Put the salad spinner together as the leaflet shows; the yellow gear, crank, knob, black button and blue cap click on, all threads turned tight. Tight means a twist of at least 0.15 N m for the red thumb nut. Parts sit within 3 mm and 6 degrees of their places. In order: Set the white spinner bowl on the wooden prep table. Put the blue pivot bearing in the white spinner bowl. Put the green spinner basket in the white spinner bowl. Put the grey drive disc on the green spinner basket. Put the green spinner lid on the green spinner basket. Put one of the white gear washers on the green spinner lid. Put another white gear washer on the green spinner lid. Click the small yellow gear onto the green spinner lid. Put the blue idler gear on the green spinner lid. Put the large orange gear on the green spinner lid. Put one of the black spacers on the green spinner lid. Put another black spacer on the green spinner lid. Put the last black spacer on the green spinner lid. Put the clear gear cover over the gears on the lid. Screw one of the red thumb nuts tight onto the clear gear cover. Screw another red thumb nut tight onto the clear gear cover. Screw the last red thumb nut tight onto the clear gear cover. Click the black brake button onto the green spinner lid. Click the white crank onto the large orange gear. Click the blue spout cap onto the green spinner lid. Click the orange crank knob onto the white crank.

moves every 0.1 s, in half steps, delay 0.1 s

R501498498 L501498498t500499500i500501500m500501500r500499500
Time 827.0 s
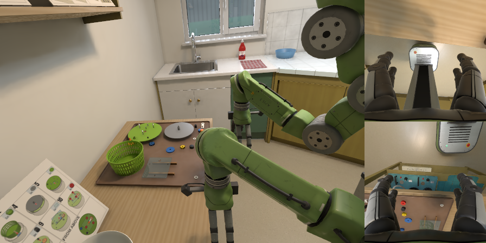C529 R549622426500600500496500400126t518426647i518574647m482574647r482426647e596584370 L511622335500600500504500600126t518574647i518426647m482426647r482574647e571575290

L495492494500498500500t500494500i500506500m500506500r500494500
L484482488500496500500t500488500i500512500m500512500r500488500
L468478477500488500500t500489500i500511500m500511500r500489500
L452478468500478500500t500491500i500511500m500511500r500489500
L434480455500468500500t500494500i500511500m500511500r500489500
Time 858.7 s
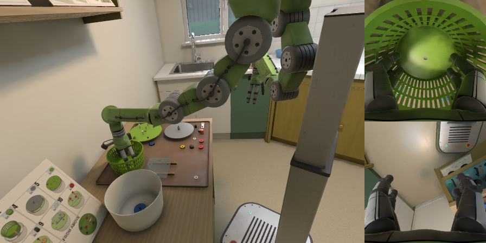C529 R600622530500600500438500422126t518426647i518574647m482574647r482426647e605584457 L414647438501600500443501582102t518559647i518441647m482441647r482558647e485570411

Lt500508500i500491500m500491500r500509500
L501502498
hold
Lt500504499r500505499
L503500500t500505498i500495498m500495498r500506498
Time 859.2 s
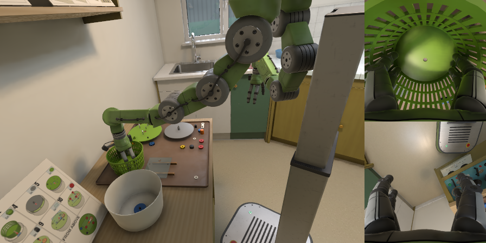C529 R600622530500600500438500422126t518426647i518574647m482574647r482426647e605584457 L414648438500600500443500582111t518564648i518436648m482437648r482564648e485570412

Lt500506498i500494498m500494498
Li500493498m500493498r500507498
Lt500507498i500492498m500492498r500508498
Li500491498m500491498r500508498
Lt500508497i500490497m500490497r500509497
Lt500509497r500510496
Li500489496m500489496r500511496
L503498500t500510497i500488496m500488496
L503488500t500511497i500487496m500487496r500512496
L503474500t500512497i500486496m500486496r500513496
L502450494m500486495
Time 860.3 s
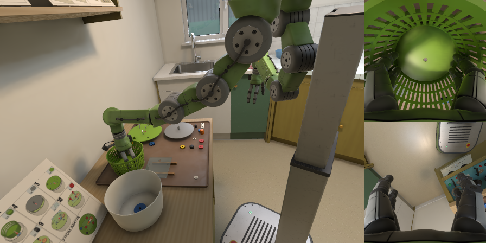C529 R600622530500600500438500422126t518426647i518574647m482574647r482426647e605584457 L414648438500600500443500582112t518564647i518437648m482437648r482564647e485570411

L507430487i500485495m500485495r500514496
L511410474i500484494m500484494r500514495
L520398455i500483494m500483494r500515495
L527396431i500482493m500482493
L535406410i500481493m500481493r500516494
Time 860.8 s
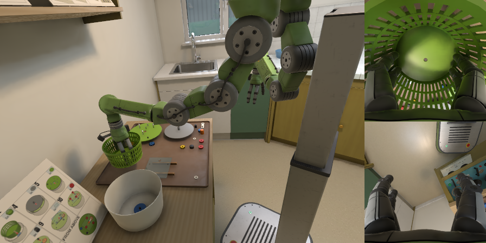C529 R600622530500600500438500422126t518426647i518574647m482574647r482426647e605584457 L416630433499600500443499582112t518565647i518437648m482437648r482564648e490571408

L542422394t501511497i500480493m500480493
L546438385i500479493m500479493r500517494
L548454379t501512496i500479492r500518493
L547464376m500479492r500520493
L550478373i500479491r500521492
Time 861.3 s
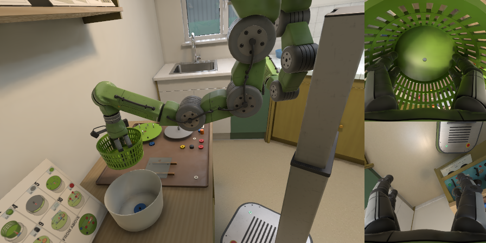C529 R600622530500600500438500422126t518426647i518574647m482574647r482426647e605584458 L427611406499600501443499582112t518563648i518435648m482435648r482563648e501569396

L551488374t502514495m500479491r500522491
L546500388i500479491m500478491r500523491
L538506406t502515496i500478491r500524491
L527512435t502515496m500477491r500525491
L516522460m500477490r500526490
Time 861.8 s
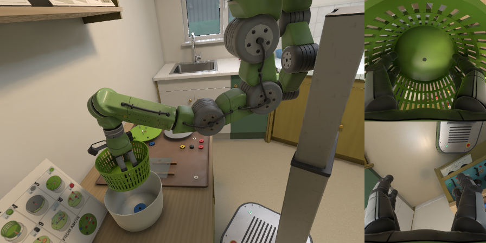C529 R600622530500600500438500422126t518426647i518574647m482574647r482426647e605584458 L438609377499600501443499582112t518563647i518435647m482435647r482563648e512569386

L508550481i500477490m500476490
L503578492498498499500i500476490r500527489
L504592498t502515495r500528489
L503588500i500475490m500475489r500529488
L503574500t502516495m500474489
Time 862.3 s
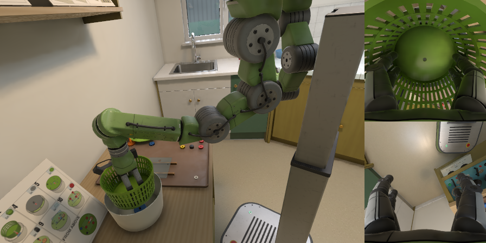C529 R600622530500600500438500422126t518426647i518574647m482574647r482426647e605584458 L440624372501600500442500582112t518563647i518435647m482435648r482563648e514576385

L503556500i500474489r500530487
L503536500m500473488r500531486
L503520500t501516494i500473488r500532485
L502508501m500472487
Lr500533484
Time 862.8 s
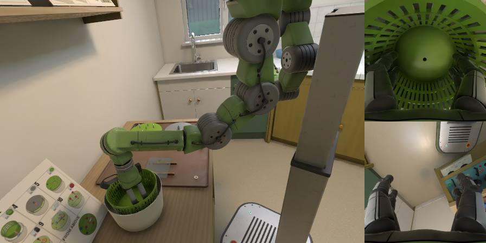C529 R600622530500600500438500422126t518426647i518574647m482574647r482426647e605584458 L441638372501600500442500582112t519564647i518435647m482435647r482563648e516582385

Lt501517495i500472487m500471487r500534484
Lr500535484
Lt501516495i500471487m500470486r500536483
Lm500469486
Li500470486r500537482
L503496500i500469485m500468485r500537481
Lr500538481
Li500468485m500467484r500539480
hold
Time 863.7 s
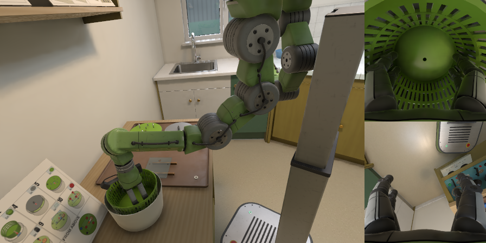C529 R600622530500600500438500422126t518426647i518574647m482574647r482426647e605584458 L441638372500600500442500582112t519563647i518435647m482435648r482563648e516582385

Li500468484m500466484r500540479
Li500467484r500541479
Lm500465483r500541478
Lr500542478
Li500466483m500465482r500542477
Lm500464482r500543477
L502500501i500465482m500464481r500543476
L502504501
L502506501m500463481
L502508501i500464482m500463480
L502508501i500464481
L502508501m500462480r500544476
